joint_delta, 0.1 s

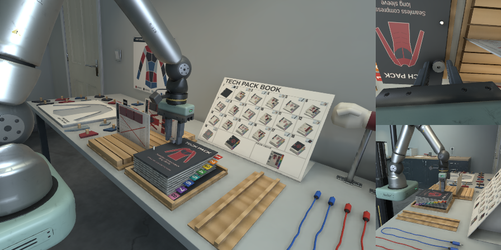R joints -12 19 -22 122 11 41 -26, 451 -50 84, 0 0 -100, -15 99 0, 33. Torso joints 503. Camera 12 -493 349, 71 62 -33, 68 -73 8

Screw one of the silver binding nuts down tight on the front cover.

R557494566500468498244500
